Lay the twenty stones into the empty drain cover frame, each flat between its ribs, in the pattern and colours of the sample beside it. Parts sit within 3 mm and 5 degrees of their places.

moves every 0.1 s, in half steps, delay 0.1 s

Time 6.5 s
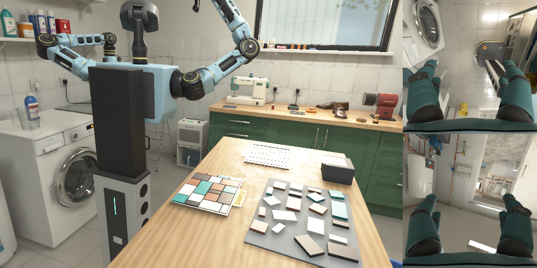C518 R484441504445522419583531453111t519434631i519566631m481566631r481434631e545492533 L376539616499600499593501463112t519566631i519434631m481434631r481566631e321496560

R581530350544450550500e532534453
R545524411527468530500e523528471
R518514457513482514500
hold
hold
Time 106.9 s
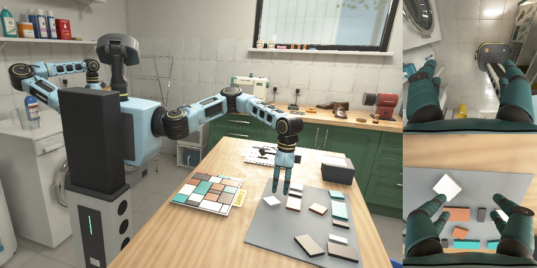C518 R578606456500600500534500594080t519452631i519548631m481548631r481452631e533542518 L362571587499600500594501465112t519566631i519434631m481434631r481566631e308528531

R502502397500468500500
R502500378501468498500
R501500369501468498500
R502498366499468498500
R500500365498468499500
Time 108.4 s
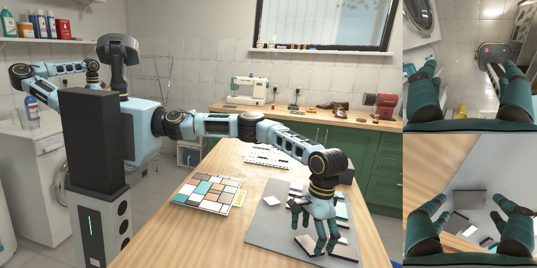C518 R580611394499600501473499596080t519452631i519548631m481548631r481452631e544554461 L362571586499600500594501465112t519566631i519434631m481434631r481566631e308528531

hold
L495502496
hold
R496500501
hold
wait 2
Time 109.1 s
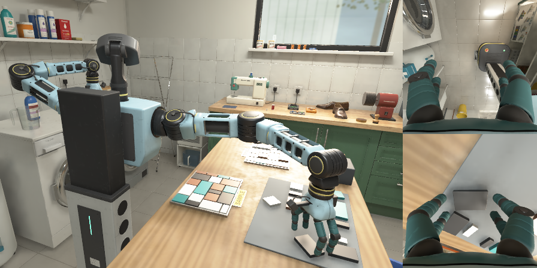C518 R580611394500600500473500596080t519452631i519548631m481548631r481452631e544553462 L362571586499600500594501465112t519566631i519434631m481434631r481566631e308528531

R494516500
R494530500
R494536500
R496528501t500505500i500495500m500495500r500505500
R496520499m500490500
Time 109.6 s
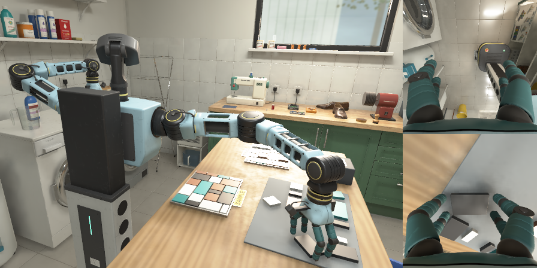C518 R580615394500600500473500596080t519452631i519548631m481548631r481452631e544554462 L362571586499600500594501465112t519566631i519434631m481434631r481566631e308528531

Rt500505500i500495500m500496500r500505500
R496506499t500505500i500495500m500496500r500505500
Rt500505500i500495500m500495500r500505500
Rt500505500r500505500
Rt499500500i500499500r500501500
Rt500506500i500490500m500491500r500510500
Rt500513499i500480498m500481498r500520498
R498496499t500519498i500471496m500472496r500528496
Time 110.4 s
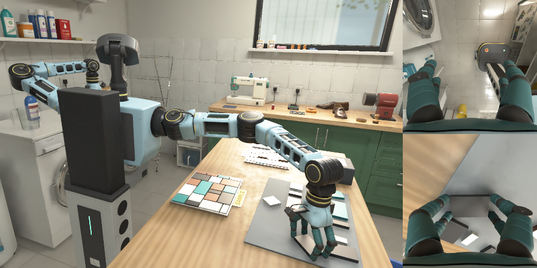C518 R580617395500600500473500596068t519458631i519542631m481543631r481458631e544554462 L362571587499600500594501465112t519566631i519434631m481434631r481566631e308528531

R498482499
R499468510500496500500i500472495
R499462533500488500500
R503464563499480498500
R509472594499476498500
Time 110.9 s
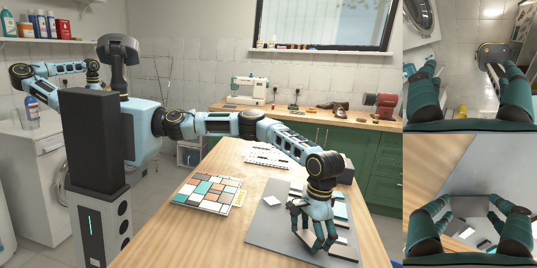C518 R580612397500600500469500595065t519460631i519541631m481541631r481460631e545552464 L362571586499600500594501465112t519566631i519434631m481434631r481566631e308528531

R514478616500474500500
R516482629500474500500
R517486635501474502500
R516488637500474500500
R516490637500474500500
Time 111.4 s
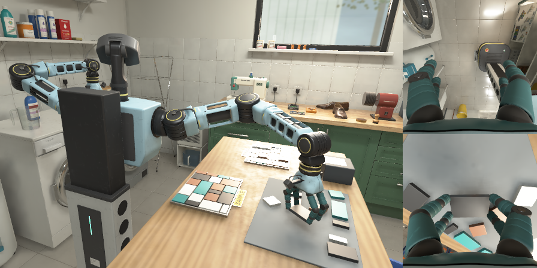C518 R584608422502600499453502588065t519460631i519541631m481541631r481460631e545542486 L362571587499600500594501465112t519566631i519434631m481434631r481566631e308528531

R516492637500474500500e472492600
R518494638502474501500
R518496638502476501500
R518498638502476501500
R516498637500474500500
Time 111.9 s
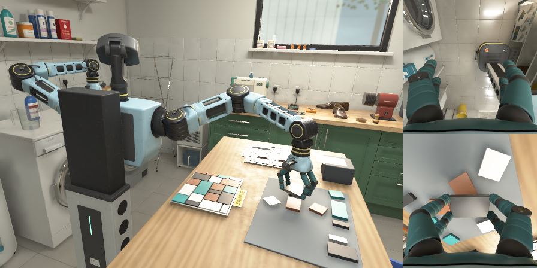C518 R588607451502600499437502578065t519460631i519541631m481541631r481460631e538539507 L362571587499600500594501465112t519566631i519434631m481434631r481566631e308528531

R516500637500474500500
R516500637500474500500
R516502637500474500500
R517504635500474500500
R517506635500476500500
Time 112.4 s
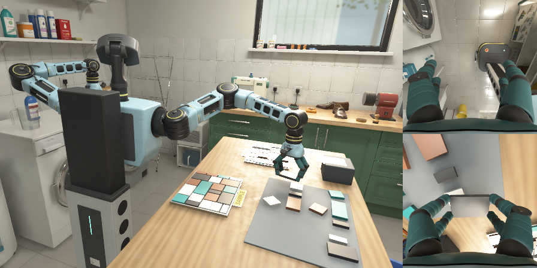C518 R593607481502600498424503565065t519460631i519541631m481541631r481460631e528538523 L362571587499600500594501465112t519566631i519434631m481434631r481566631e308528531

R517506635501476498500
R517508635501476498500
R515510635501474498500
R514512630500474500500
R514514622501474498500
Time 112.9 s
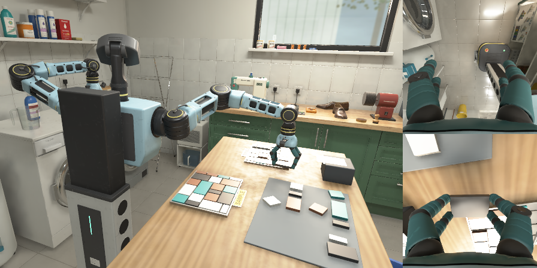C518 R597609510503600498413504550065t519460631i519541631m481541631r481460631e521542532 L362571587499600500594501465112t519566631i519434631m481434631r481566631e308528531

R511516603502476499500
R507518579502478499500
R503516551502484499500
R501512525
R498506508
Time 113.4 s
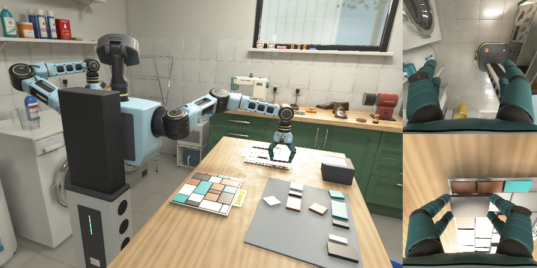C518 R600612528504600498407504535065t519460631i519541631m481541631r481460631e520546534 L362571587499600500594501465112t519566631i519434631m481434631r481566631e308528531

hold
hold
hold
R499504498
R499508498499502502500
R499512498
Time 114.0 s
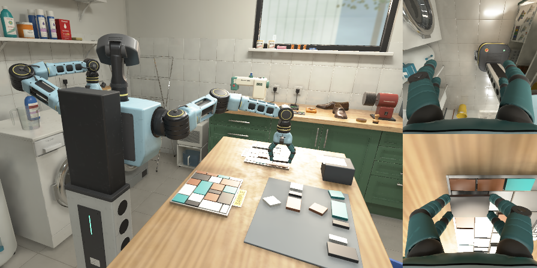C518 R600613529504600499406504535065t519460631i519541631m481541631r481460631e520546534 L362571587499600500594501465112t519566631i519434631m481434631r481566631e308528531

R497512497t500513499i500479498m500480498r500520498
R497510497t500504500i500493500m500493500r500507500
R494506498t500499500i500501500m500501500r500499500
Rt500497500i500503500m500503500r500497500
Rt500495500i500505500m500505500r500495500
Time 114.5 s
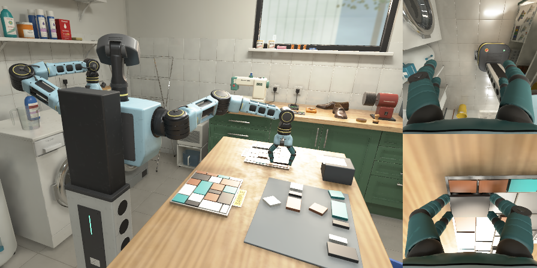C518 R600615529503600498407503536067t519459631i519542631m481542631r481459631e521548533 L362571587499600500594501465112t519566631i519434631m481434631r481566631e308528531

R496498499t500494500i500506500m500506500r500494500
R496496499i500504500m500504500
Rt500498500r500497500
Rr500499500
hold
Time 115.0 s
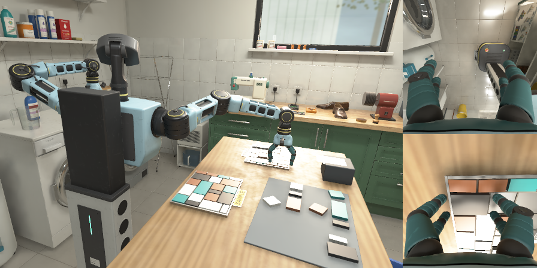C518 R600615529503600499407503536079t519452631i519547631m481548631r481452631e521548534 L362571587499600500594501465112t519566631i519434631m481434631r481566631e308528531

hold
R495484496
R495472495t500507500i500494500m500494500r500506500
R496462478t500512500i500488500m500488500r500512500
R495464457t500503500i500497500m500497500r500503500
R495470428502502501500t500507500i500488500m500488500r500512500
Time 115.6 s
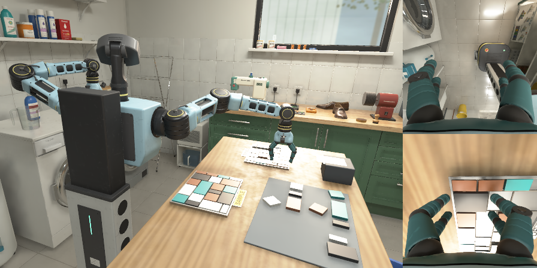C518 R600612528503600498407504536069t519458631i519543631m481543631r481456631e521546533 L362571587499600500594501465112t519566631i519434631m481434631r481566631e308528531

R494476407501504502500t500501500i500499500m500499500r500501500
R495482391t500509499i500489499m500489499r500511499
R495488384t500502500i500499500m500499500r500501500
R493494382499502502500t500507500i500490499m500490499r500511499
R494498380t500499501i500502500m500502500r500498500
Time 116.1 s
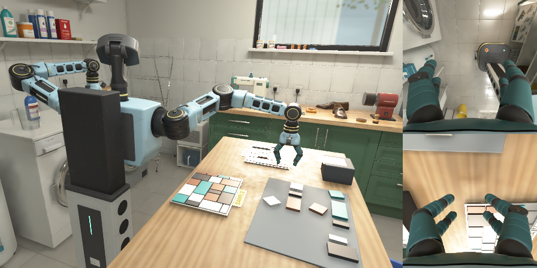C518 R600606507502600500407502537052t519465631i519534631m481534631r481466631e524541529 L362571586499600500594501465112t519566631i519434631m481434631r481566631e308528531

R494502380499504502500
R494506380t500497500
R493512388499504502500
R493514398
R493516419
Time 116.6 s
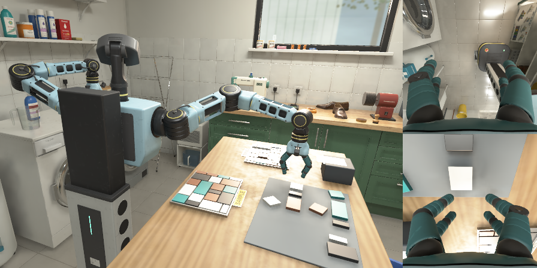C518 R599608483500600500408500539054t519465631i519535631m481535631r481465631e531540521 L362571586499600500594501465112t519566631i519434631m481434631r481566631e308528531

R494518440500502500500
R495516465
R497512482
hold
hold
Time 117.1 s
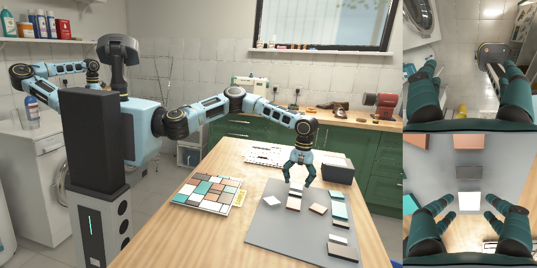C518 R599611473500600500408500540054t519464631i519535631m481535631r481465631e535541515 L362571586499600500594501465112t519566631i519434631m481434631r481566631e308528531

hold
R496514499
R499528498
R499534498
R499528498t500505500i500495500m500495500r500505500
R496518499
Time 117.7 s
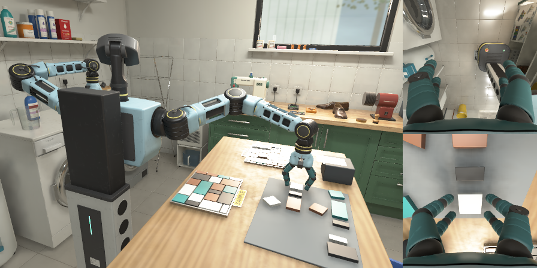C518 R599615473500600500409500540054t519464631i519535631m481535631r481465631e536543514 L362571587499600500594501465112t519566631i519434631m481434631r481566631e308528531

R496510499t500505500i500495500m500495500r500505500
Rt500505500i500495500m500495500r500505500
Ri500495500m500495500r500505500
Rt500504499i500494499m500494499r500506499
Rt500509498i500484497m500484497r500515497
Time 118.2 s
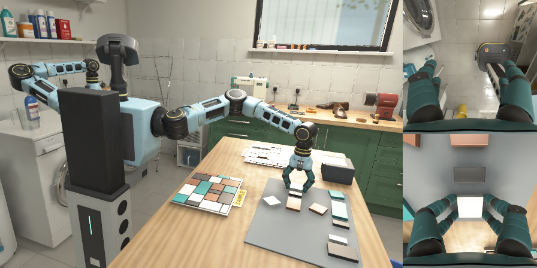C518 R599616473500600500409500540045t519470631i519531631m481531631r481470631e536544514 L362571587499600500594500465112t519566631i519434631m481434631r481566631e308528531

Rt500515496i500475493m500475493r500523493
Rt500515495i500474492m500474492r500524492
R498496499t500515496
R498480499
R495466511r500523493
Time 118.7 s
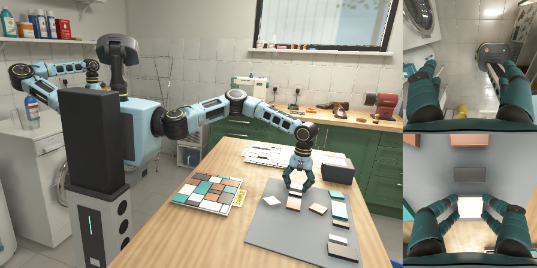C518 R599616473500600500409500540040t519473630i519529631m481529631r481473630e536544514 L362571586499600500594501465112t519566631i519434631m481434631r481566631e308528531

R487454532499498498500
R479456561497498495500
R473462590498496493500
R470472610498496493500
R468482622
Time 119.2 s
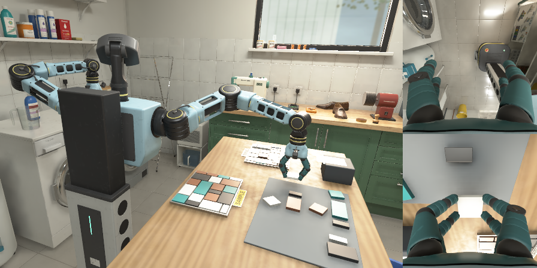C518 R597608483503600499408503539040t519473630i519529631m481529631r481473630e530540521 L362571587499600500594501465112t519566631i519434631m481434631r481566631e308528531

R467490628497496495500
R466496630
R466500630497496495500
R466506630499498496500e440514544
R467512626500496494500
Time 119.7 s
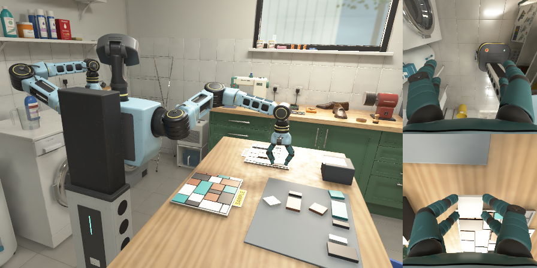C518 R591606511507600497407508537040t519473630i519529631m481529631r481473630e515540536 L362571587499600500594501465112t519566631i519434631m481434631r481566631e308528531

R468518618500496494500
R473520598
R477524575499498496500
R485522548
R491518525501498498500
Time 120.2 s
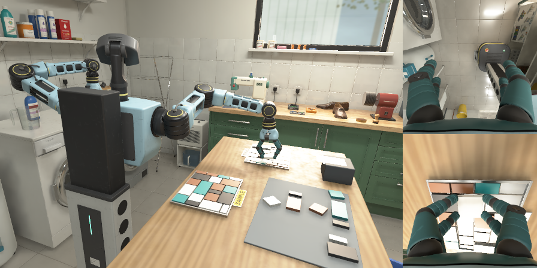C518 R586611533511599495407512535040t519473630i519529631m481529631r481473630e503543543 L362571587499600500594501465112t519566631i519434631m481434631r481566631e308528531

hold
hold
hold
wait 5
R495500495501500504500
R496502493504502509500
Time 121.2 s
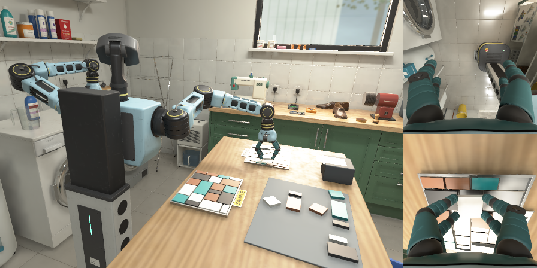C518 R586612535512599496407512534040t519473630i519529631m481529631r481473630e502544544 L362571587499600500594501465112t519566631i519434631m481434631r481566631e308528531

R498508493
R498512493t500510498i500481495m500481495r500518495
R497512497t500504500i500493499m500494499r500506499
R496508499t500499500i500501500m500501500r500499500
Rt500497500i500503500m500503500r500497500
